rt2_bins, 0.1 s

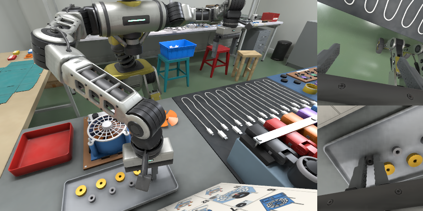R 584 -177 818, -1 0 -100, -28 -96 0, 14. L 266 381 972, 0 0 -100, 0 -100 0, 110. Base. Camera 789 -259 1223, -70 38 -60, 47 88 0

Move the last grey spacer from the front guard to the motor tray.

0 128 128 128 128 128 128 166 128 128 128 128 128 128 0 128 128 128
